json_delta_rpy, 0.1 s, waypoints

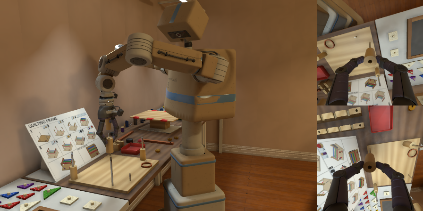R 400 -234 220, 0 0 -100, -67 74 1, 23, tips 0 -21 146, 0 18 146. L 422 128 220, 0 1 -100, 76 65 0, 23, tips 0 20 145, 0 -19 146. Base. Camera 480 1178 548, -25 -95 -18, -97 26 -3

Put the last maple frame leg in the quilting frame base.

{"right": {"position": {"x": 2.7, "y": 5.3, "z": -13.5}, "rotation": {"roll": -0.2, "pitch": 0.0, "yaw": -0.3}, "grip": 0.06, "thumb": {"thumb_x": 0.0, "thumb_y": 12.5, "thumb_z": -4.6}, "index": {"index_x": 0.0, "index_y": -19.1, "index_z": -7.7}}, "left": {"position": {"x": 0.5, "y": 4.0, "z": -12.8}, "rotation": {"roll": -0.2, "pitch": -0.1, "yaw": 0.5}, "grip": 0.07, "thumb": {"thumb_x": 0.0, "thumb_y": -11.1, "thumb_z": -3.7}, "index": {"index_x": 0.0, "index_y": 17.8, "index_z": -6.3}}, "base": {"forward": 0.4, "left": 0.6, "turn_left": 0.1}}
